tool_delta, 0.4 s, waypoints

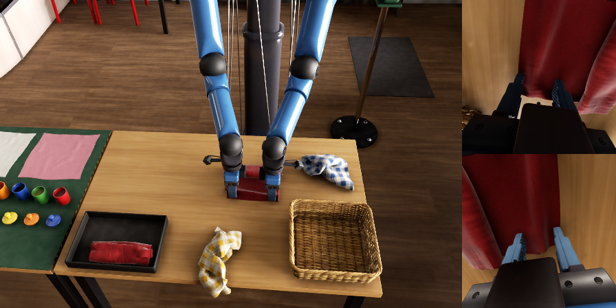R -30 1140 931, 0 100 0, -8 0 -100, 45. L 110 1140 915, 1 100 0, 10 0 99, 47. Base. Camera 1156, -2 72 70, 100 3 0

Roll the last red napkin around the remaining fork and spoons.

R500494501500500500489 L500506505500500500491 B500500500
